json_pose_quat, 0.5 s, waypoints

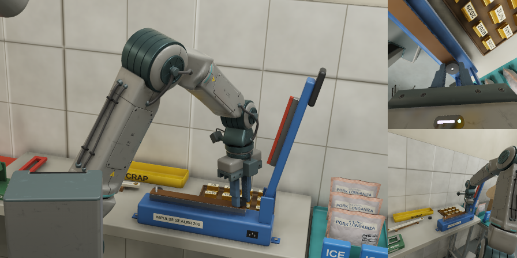R 312 -391 942, -4 -10 -99, 59 -81 6, 26. Base. Camera -885 -93 1602, 92 -13 -36, -12 -99 5
{"arm": {"position": [0.312, -0.391, 0.942], "rotation": [0.041, 0.950, 0.307, -0.036], "gripper": 0.026}, "base": [0.000, 0.000, 0.000]}

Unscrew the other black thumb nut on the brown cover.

{"arm": {"position": [0.312, -0.390, 0.942], "rotation": [0.041, 0.951, 0.304, -0.037], "gripper": 0.036}}
